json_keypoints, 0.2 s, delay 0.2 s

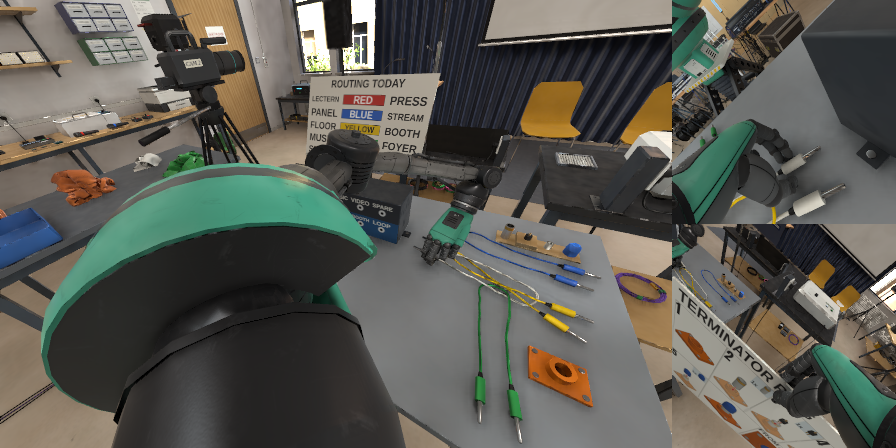R 583 -330 372, -6 0 -100, 71 70 -5, 0, tips 16 40 125, 22 53 126, 4 51 123, -12 48 122, -27 48 108. L 429 388 15, -2 3 -100, 92 39 -1, 24, tips 15 -27 124, 24 -66 125, 6 -67 125, -10 -40 66, -22 -39 59. Base. Head 69 37. Camera 73 81 480, 23 74 -63, 93 -36 -9
{"right": {"points": [590.1, -330.1, 491.8, 575.4, -337.0, 372.5, 589.6, -323.0, 371.6], "thumb": [15.6, 40.3, 124.6], "index": [22.0, 52.9, 126.4], "middle": [4.2, 50.8, 123.2], "ring": [-11.7, 47.8, 121.8], "little": [-26.9, 48.1, 108.2]}, "left": {"points": [431.2, 383.9, 134.9, 448.8, 396.6, 14.8, 408.2, 379.3, 15.1], "thumb": [14.9, -27.2, 124.0], "index": [23.7, -66.1, 124.9], "middle": [6.1, -66.7, 125.4], "ring": [-10.0, -40.1, 66.0], "little": [-21.5, -39.4, 59.4]}, "base": [0.0, 0.0, 0.000], "head": [1.204, 0.652]}

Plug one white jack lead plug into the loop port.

{"right": {"points": [589.3, -330.1, 493.1, 574.7, -337.0, 373.8, 588.9, -322.9, 372.9], "thumb": [12.8, 75.2, 106.4], "index": [18.3, 29.4, 115.2], "middle": [4.9, 44.2, 119.5], "ring": [-10.9, 42.4, 119.1], "little": [-27.0, 48.2, 108.9]}, "left": {"points": [430.5, 385.0, 134.6, 445.5, 396.6, 14.6, 410.3, 381.6, 14.8], "thumb": [14.9, -31.2, 124.9], "index": [23.7, -63.1, 125.9], "middle": [6.1, -61.5, 125.4], "ring": [-10.0, -40.2, 66.5], "little": [-21.4, -39.6, 59.1]}, "head": [1.203, 0.651]}
